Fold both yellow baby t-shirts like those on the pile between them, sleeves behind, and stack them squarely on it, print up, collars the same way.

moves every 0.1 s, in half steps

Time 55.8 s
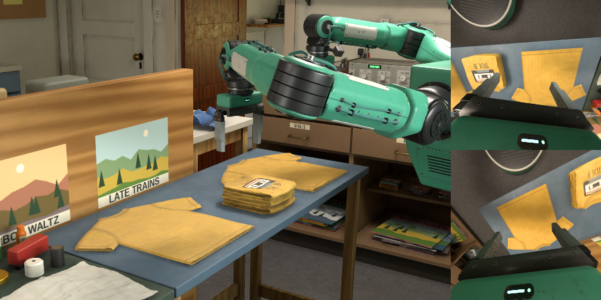C515 R569587716500600500426500433110e652545755 L507598611500600499426500432110e532547522

R502498500 L504498499
B502496505
B509485518
B518472534
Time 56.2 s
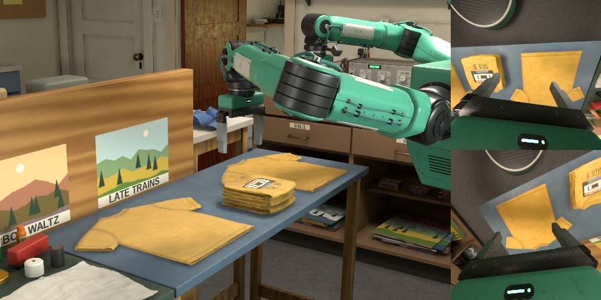C515 R566586716500600500428500430110e649545757 L509598609501600500429500430110e535547522

B525461546
B528456552
B528456552
B524462546
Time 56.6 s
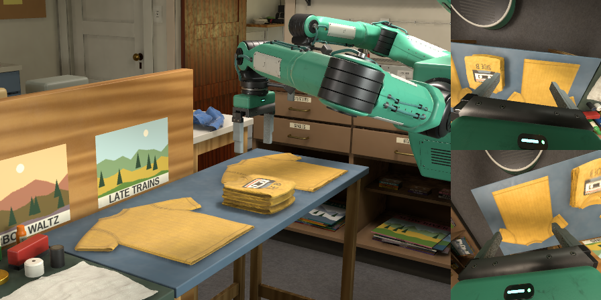C515 R557587723500600499439499420110e634545774 L517598609501600499440499420110e555547525

B517473534
B508487517
hold
hold
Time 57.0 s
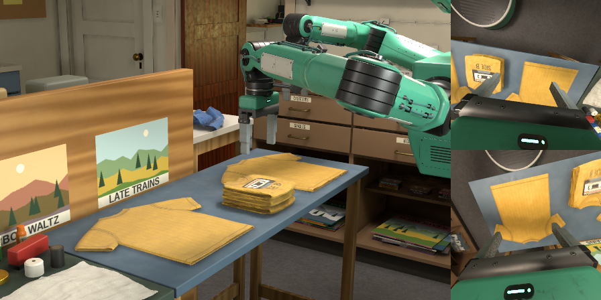C515 R554587723500600500443500418110e626545780 L519598607501600499444500417110e564548526

hold
hold
hold
hold
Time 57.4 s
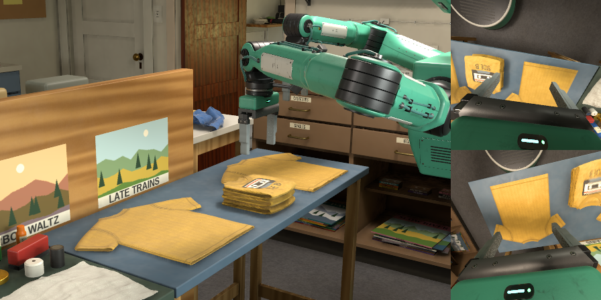C515 R554587723500600500443500418110e626545780 L519598608501600499444500417110e564547526

R504498499
hold
hold
R505504519500500500495
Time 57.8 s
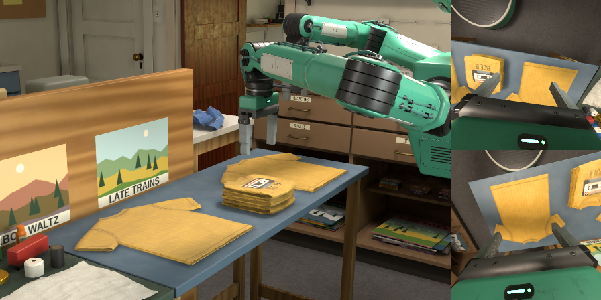C515 R554587723500600500443500418110e626545780 L519598607501600499444500417110e564547526

R509512539500500500489
R510518551
R509520555500500500492
R509522557
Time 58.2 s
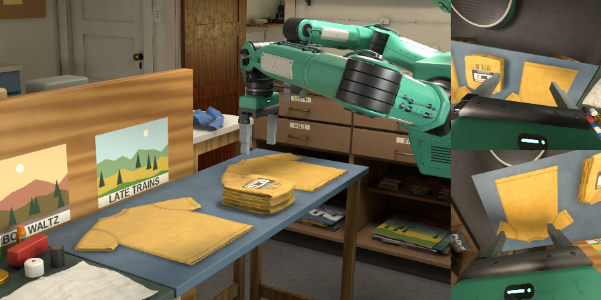C515 R556591735500600500443500418091e631548785 L519598608501600499444500417110e564547526

R510526559500500500491
R511532563
R511536565500498500490
R509540566
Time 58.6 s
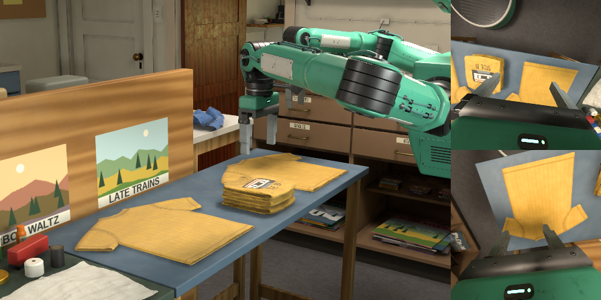C515 R557599748500600499444500417072e637554792 L519598607501600499444500417110e564547526

R509542564500500502490
R508548562
R505550558500500500491e522522515
R504550554
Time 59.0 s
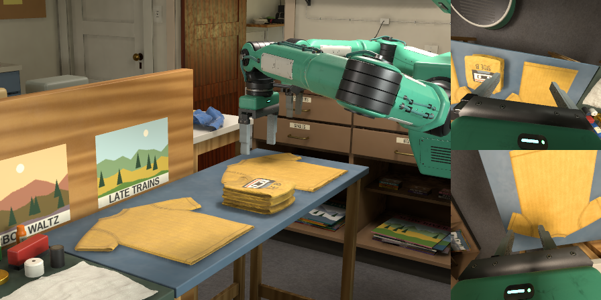C515 R558610762500600499444499417053e643559796 L519598607501600499444500417110e564547526

R504552552500500500490
R503554547
R502554545502500500494
R501554539
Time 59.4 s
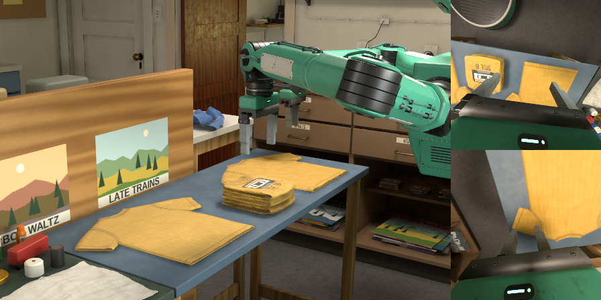C515 R558622772501600500444500417037e646565798 L519598607501600499444500417110e564547526

R499554533500500502495
R499554531
R500554527500500500497
R501552522500500500500
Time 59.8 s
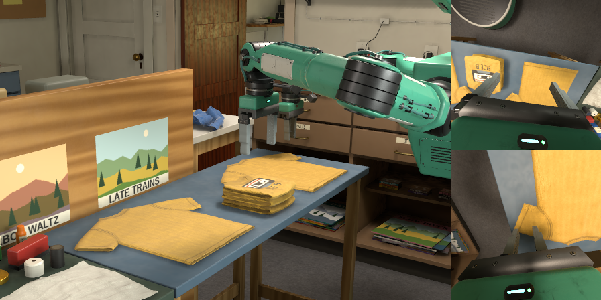C515 R558634778501600500444500417029e647571799 L519598607501600499444500417110e564547526

R500550518500500502497
R500546516
R499538513
R499520506
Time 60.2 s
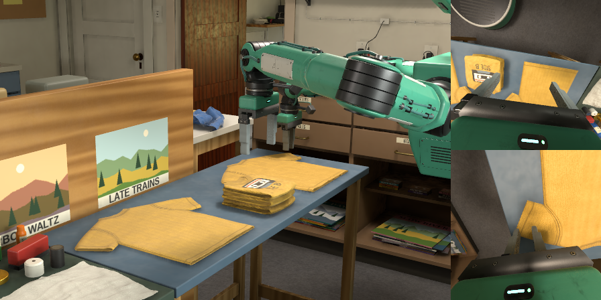C515 R557644781500600500444500417026e647576799 L519598607501600499444500417110e564547526

hold
R502498500
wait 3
R504496501
hold
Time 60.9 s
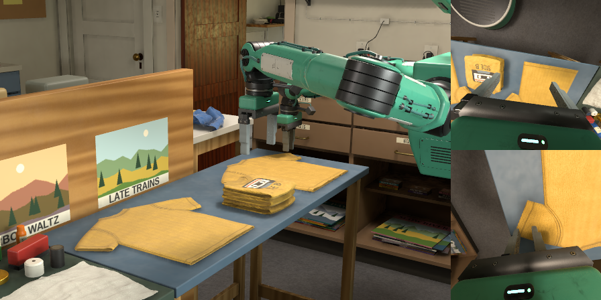C515 R557644781500600500444500417026e648577799 L519598607501600499444500417110e564547526

hold
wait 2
L504500499502498500500
L504504501504496499500
L504510501505496497500
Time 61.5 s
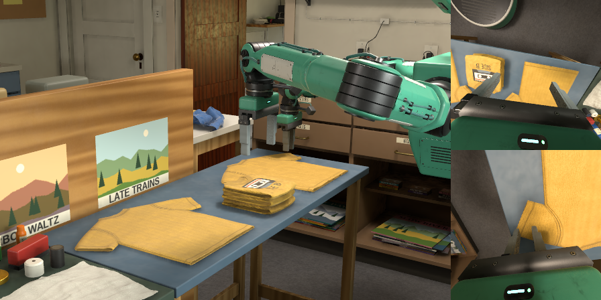C515 R557644781500600500444500417026e648577799 L519598608501600500445501417110e564549526

L505514503505494497500
L503518505509490496500
L504522509511488493500e493540496
L506526515513488493500e489554496
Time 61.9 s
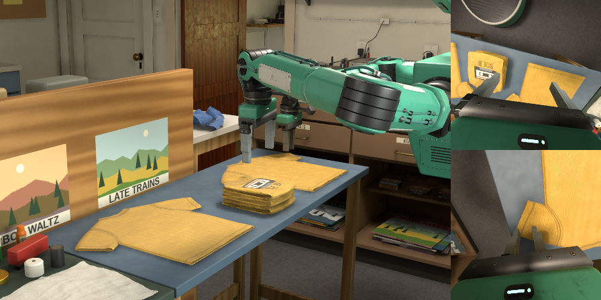C515 R557644781500600500444500417026e648577799 L519602609504600506450508414110e563556524

L509530522514488491500e487558499
L511532530516490488500e482566504
L511534540516490488500e478578509
Re498502500 L514534552516490488500e472584519
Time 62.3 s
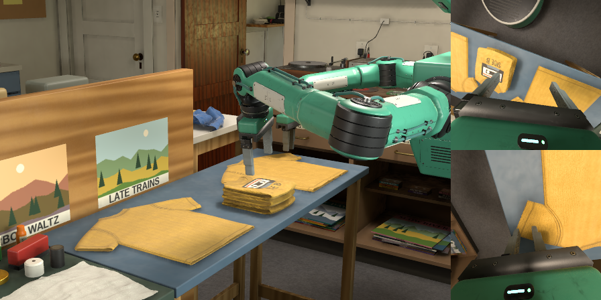C515 R557644781500600500444500417026e648577799 L520610616512597520460523411110e560569525

L518532561517490486500e469588526
L521528575517494484500e461586538
L526526586515496484500e454580550
Re495494497 L531518598513498485500e448568561
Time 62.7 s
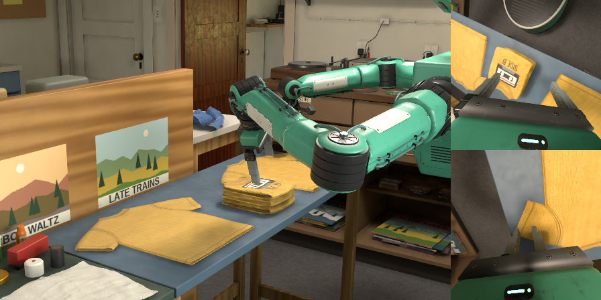C515 R557644781500600500444500417026e648577799 L524618631521592532469537413110e552586532

L537512606511502485500e445564572
L543506613511504487500e443554583
L549500616507506488500e441542592
L558494616504508491500e439526602
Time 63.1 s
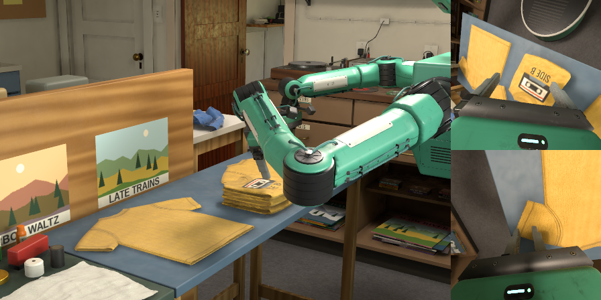C515 R557644781500600500444500417026e648576799 L533620656532587538471547416110e540597550

L563488615501512494500e441512608
L568484609499512496500e445498615
L573482604496512499500e449484616
L577482595494512501500e455472617
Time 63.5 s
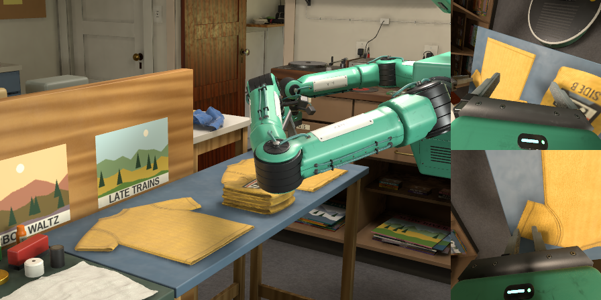C515 R557644781500600500444500417026e648576799 L546618680538586533466546418110e527597574

L577482585491514506500e461458616
L576484573490512510500e470450610
L574488563489510513500e478440610
L569492552487510515500e485434604
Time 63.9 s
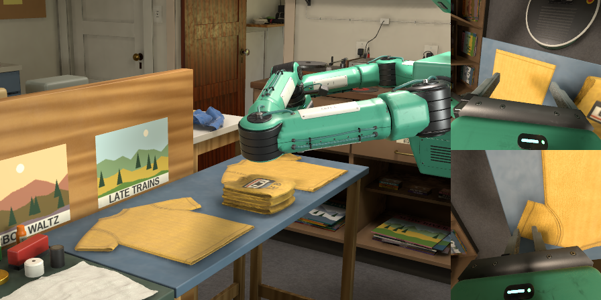C515 R557644781500600500444500417026e648576799 L563615697535591522455537418110e520585599

L559496544488508517500e495430595
L551498535488506517500e502430588
L545502527488504519500e508426580
L537506520488504521500e513432573
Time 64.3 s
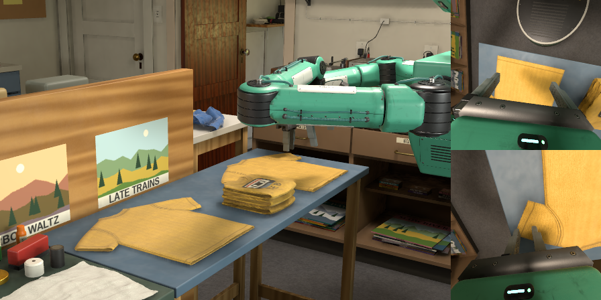C515 R558644781500600500444500417026e648576799 L573615705525596512448524418110e520570618

L528502516490502521500e517436564
L523504511492500518500e519444555
L518506508491500516500e516450543
L512504506493500516500e517456537
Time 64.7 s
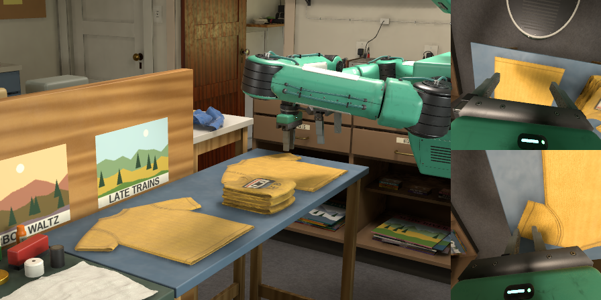C515 R558644781500600500444500417026e648576799 L579616709510599504445509417110e524556631

L507504503495500513500e515464527
L506504501496500511500
L504502499497500507500e510482516
L501500498499500504500
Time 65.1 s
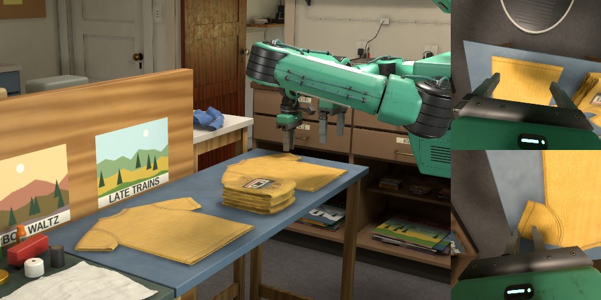C515 R558644782500600500444500417026e648576799 L580618710501600500444500417110e527550636

hold
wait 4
L501498498
hold
hold
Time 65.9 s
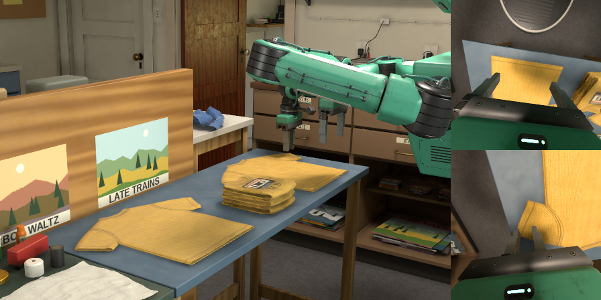C515 R558644781500600500444500417026e648576799 L580617710500600500444500417110e527549636

L513502511500500500489
L522508526500500500473
L529514536
L530520540500500500482
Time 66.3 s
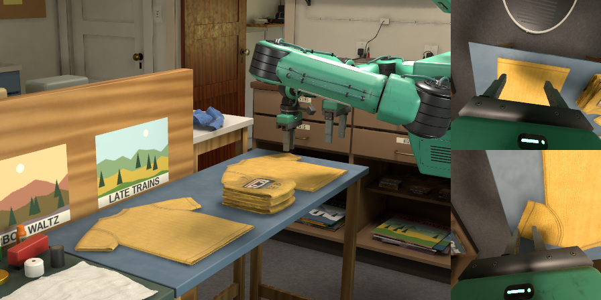C515 R558644782500600500444500417026e648576799 L584619715500600500444500417083e529550643

L532526542
L532530540502500500481
L529536538e521520546
L527538535502500500487
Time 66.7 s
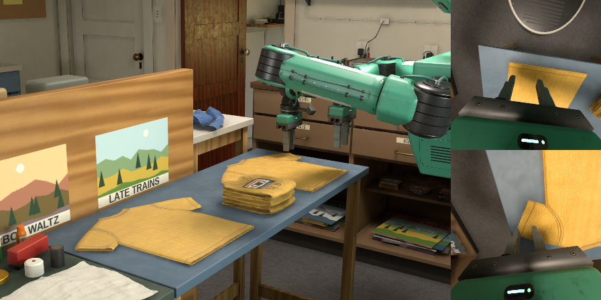C515 R558644782500600500444500417026e648576799 L591627725500600500444500417036e534554654

L523540530
L520542524500500500496
L515544519
L513546513502500500497
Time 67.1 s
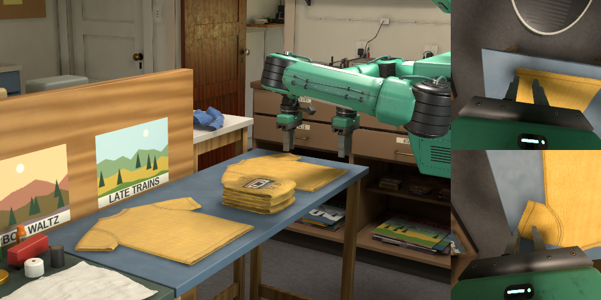C515 R558644782500600500444500417026e648576799 L595637731500600499444499417026e538560662

L509542510
L508534506
L503518503500500500500
hold
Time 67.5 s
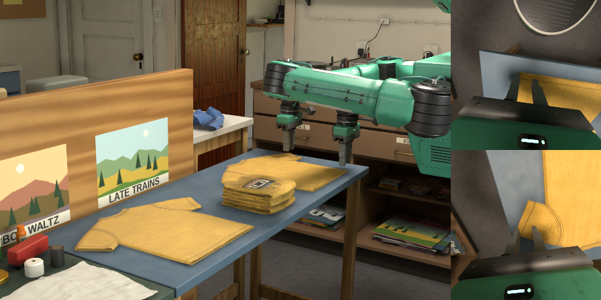C515 R558644782500600500444500417026e648576799 L596644733500600500444500417026e539565665

hold
L501498496
hold
R500502500 L500502498
R500506500 L498506499
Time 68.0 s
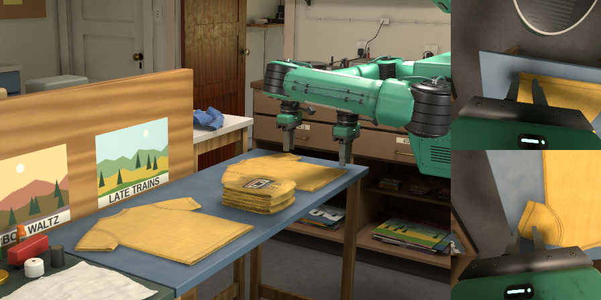C515 R558644782500600500444500417026e648576799 L596644732500600500444500417026e539565664

R498508500 L500510498
R499508502 L500510498
R499508502 L499510496e500500500
R499508502 L497508497e500500500
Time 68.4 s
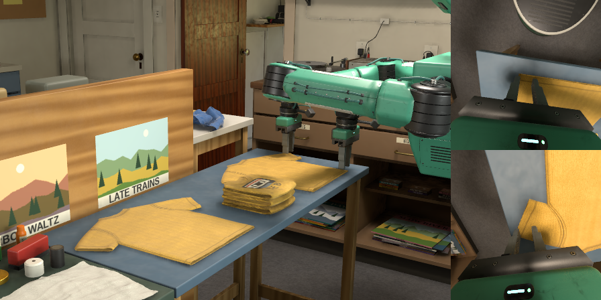C515 R557647783500600500444500417026e647577799 L595647732500600500444500417026e539566665

R498506500 L497506497
R500502498 L500502498
hold
L501498498
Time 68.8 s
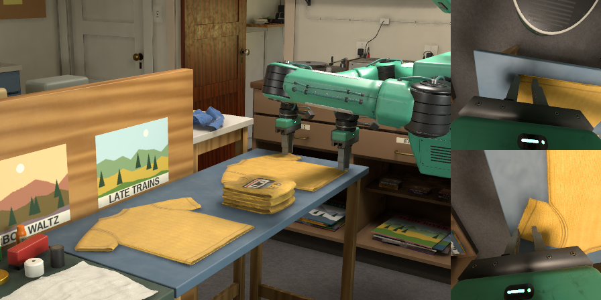C515 R557648783500600500444500417026e647578799 L595648732500600500444500417026e539566665

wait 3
R499496496
R499496494
hold
hold
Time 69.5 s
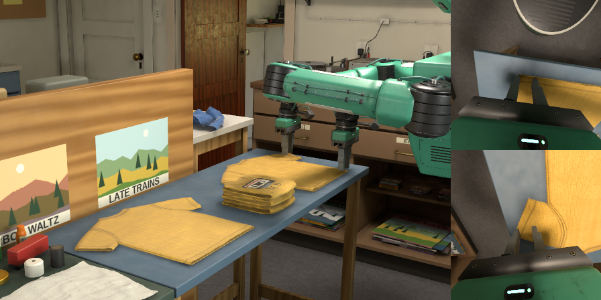C515 R557648782500600500444500417026e647578799 L595648732500600500444500417026e539566665

hold
R501500498
R501502498 L500502498
R501504498 L500504498
R500504498 L501504498
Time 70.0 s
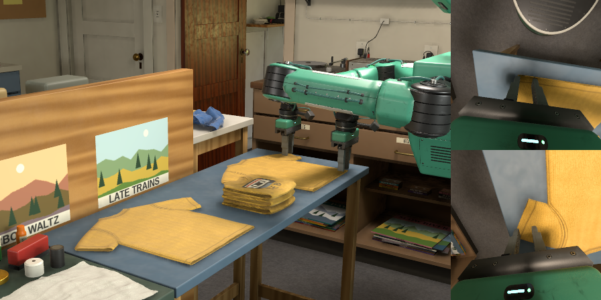C515 R557649782500600500444500417026e647578799 L595648732500600500444500417026e539566665

R500504498 L501504498
R501504498 L501504498
R501504498 L501504498
R501506498 L501504498
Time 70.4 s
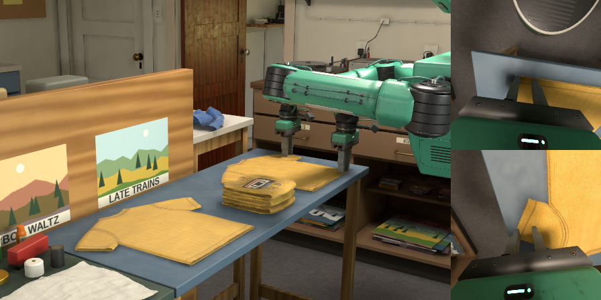C515 R557650782500600500444500417026e647579799 L595650732500600500444500417026e539567665

L500504498
L500504498
R500506498500500498495 L500504498502500500495
R499506496 L499506496
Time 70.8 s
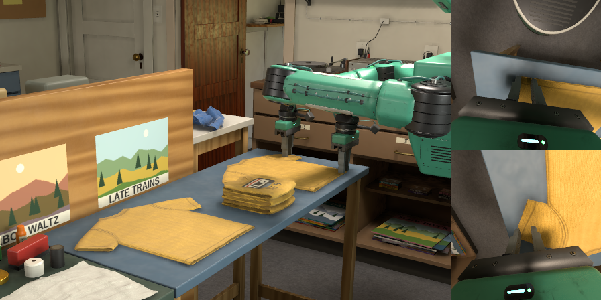C515 R557650782500600500444500417021e646579798 L595650732500600500444500417021e539568665

R499504494500500500493 L497504495500500500496
R498504492 L497504495
R499506494500500500497 L497504495500500500496
R498504492 L496504493
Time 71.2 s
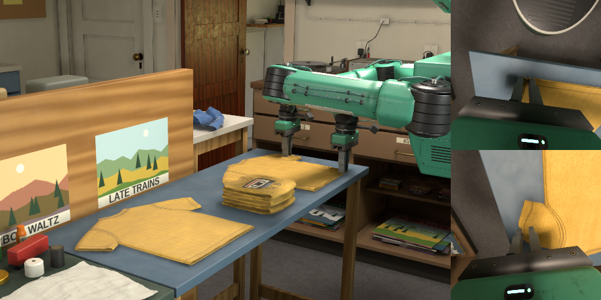C515 R556650782500600500444500417014e646579798 L595650731500600500444500417013e539568664

R498504492500500500496 L496504493500500500496
R496504493 L496504493
R498504492500498500497 L497504495500500500497
R498504492 L496504493
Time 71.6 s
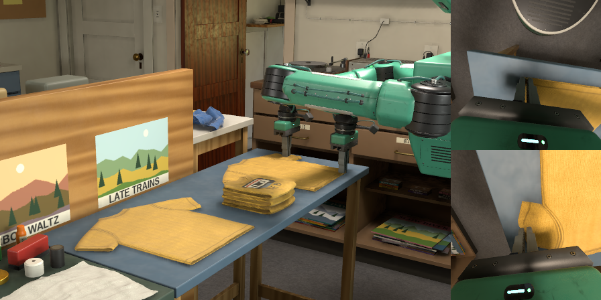C515 R556650781500600500444500417005e645579798 L594650731500600500444500417005e538568664

R499504494500500498495 L496504493
R499504494 L496504493
hold
R499504496 L497504497500500500490
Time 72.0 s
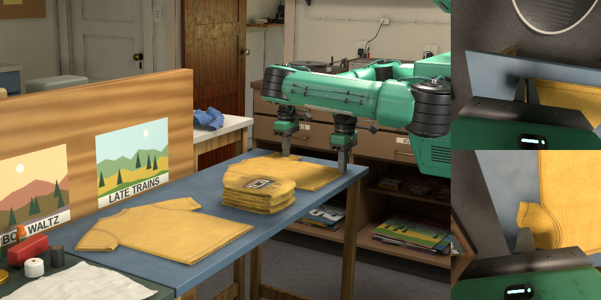C515 R555650780501600500444501417000e644579797 L594650730500600500444500417004e538568663

L499504496
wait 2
R499498496 L499500496
R499490494499500502500 L497498497
R499482494 L497496497500500502500
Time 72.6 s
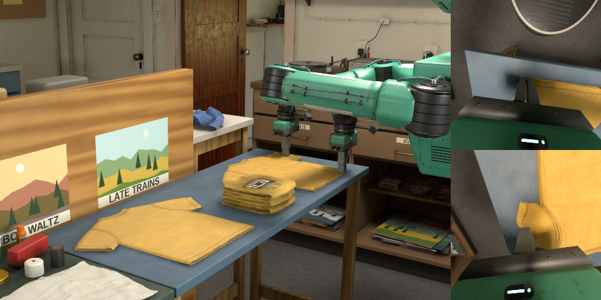C515 R555649780501600500444500417000e644579797 L594650730501600500444500417004e537568662

R499476494 L499492496
R499476494 L501490496
R499480494 L499492496
R499488496 L500494498
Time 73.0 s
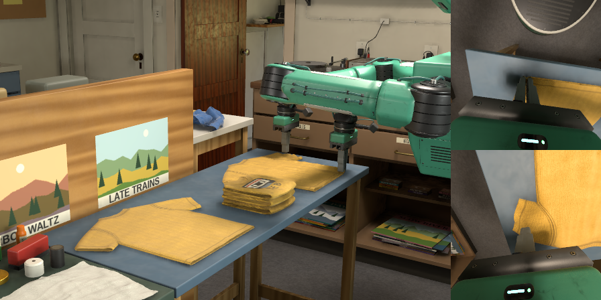C515 R554645779500600499444499417000e644577798 L593649730500600500444500417004e537567662

hold
hold
hold
R501500496500500500528
R503500495500500500540
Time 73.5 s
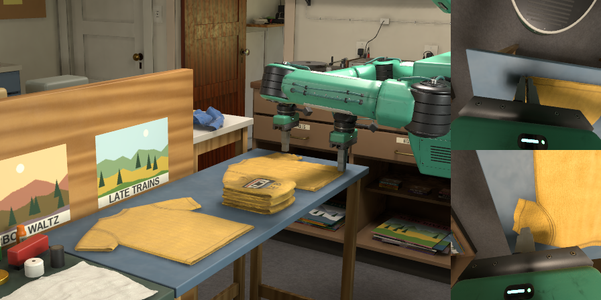C515 R554644779500600499444499417003e644577798 L593648730500600500444500417004e537566662

R503502495
R503506495502500500500
R503508495
R501508496
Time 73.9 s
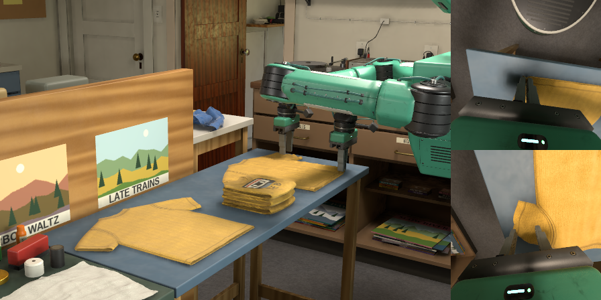C515 R555646778500600500444500417040e644577798 L593648730500600500444500417004e537566662

R501510498
R501510498
hold
hold
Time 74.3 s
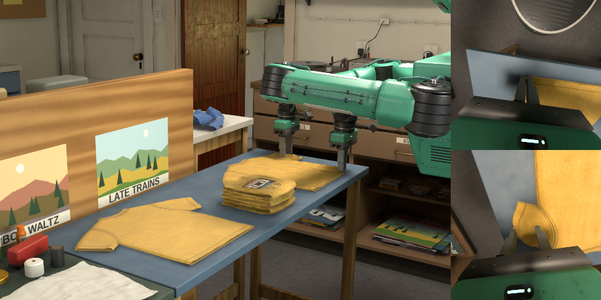C515 R555648778500600500444500417040e644578797 L593648730500600500444500417004e537566662

hold
R501500498
R501502498
R501504498
R500504498
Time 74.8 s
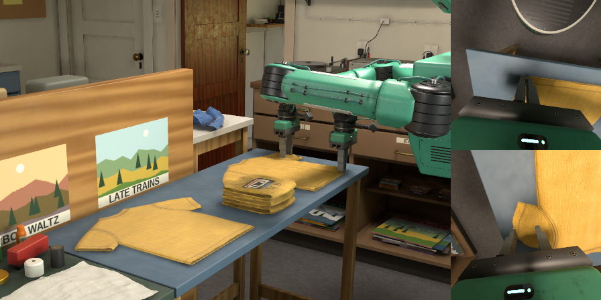C515 R555649778500600500444500417040e644579797 L593648730500600500444500417004e537566662

R500504498
R500504498
R501506498
R501506498
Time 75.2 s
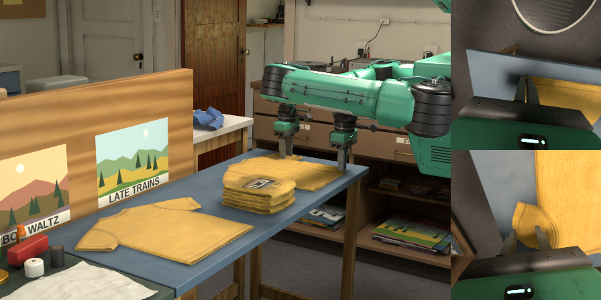C515 R555650778500600500444500417040e644579797 L593648730500600500444500417004e537566662

R499506496500500500495
R499504494 L500500498
R499504494500500500490
R498504492500500500490
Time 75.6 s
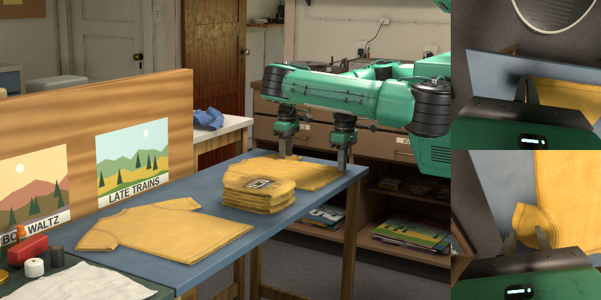C515 R555650778500600500444500417040e644579797 L593648730500600500444500417004e537567662

R498504492500500500490
R498504492
R498504492500500500491
R498504492
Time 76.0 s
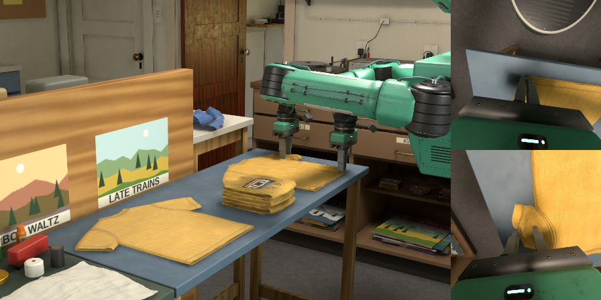C515 R554650777500600500444500417030e643579797 L593648730500600500444500417004e537567662

R498504492500500500497
R498504492
R498504492500500500496
R496504493
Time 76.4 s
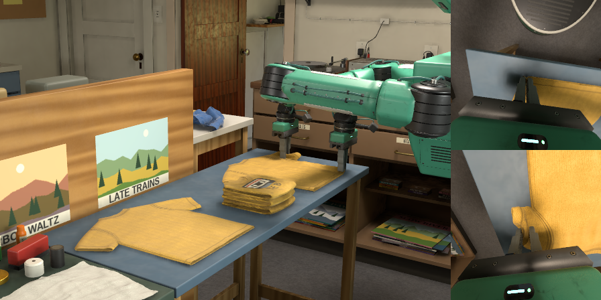C515 R554650776500600500444500417016e643579796 L593648730500600500444500417004e537567662

R496504493500500500496
R498504492
R499504494500500500497
R498504492
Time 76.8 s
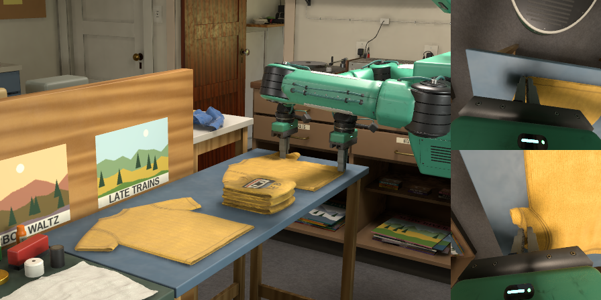C515 R553650775500600500444500417008e642579796 L593648730500600500444500417004e537567662

R498504492500500500497
R498504492
R499504494
hold
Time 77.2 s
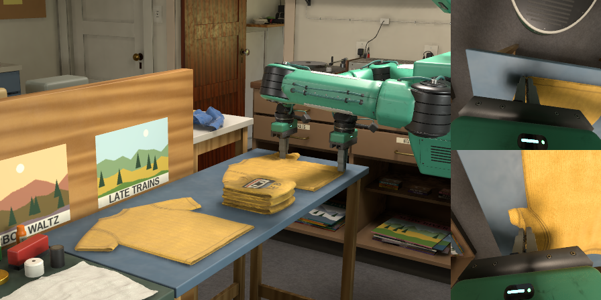C515 R553650775500600501444500417004e641579796 L593648730500600500444500417004e537567662

hold
R499504496500500500490
hold
hold
R501504496
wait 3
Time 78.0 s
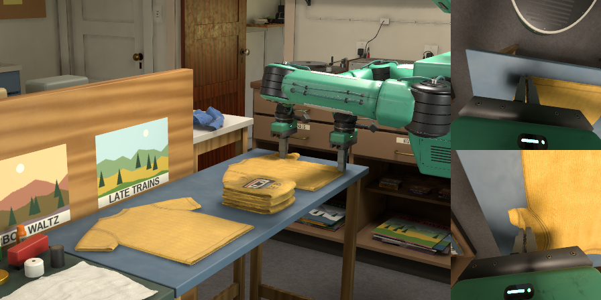C515 R552650774500600501444500417004e641579796 L593648730500600500444500417004e537567662

R501498496501498498500 L500496498503500497500
R499490496503498497500 L500494498507500496500
R499484494505498495500 L499492496507500494500
R498478492509500494500 L501490496509500494500
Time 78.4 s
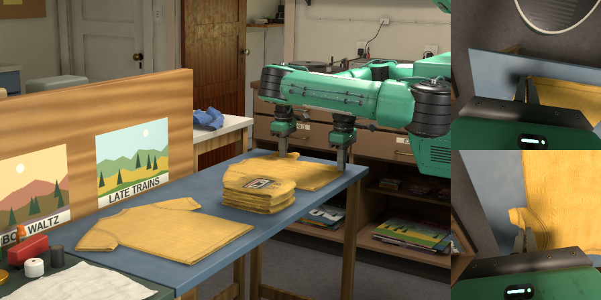C515 R552648774502600503445503417004e640578795 L593648730502600504444504417004e535567660

R495474489511500493500 L501490494509500494500
R493472487511500493500 L498490492511500493500
R490474484511500493500 L496490493511500493500
R489474480513500493500 L496490491510500491500
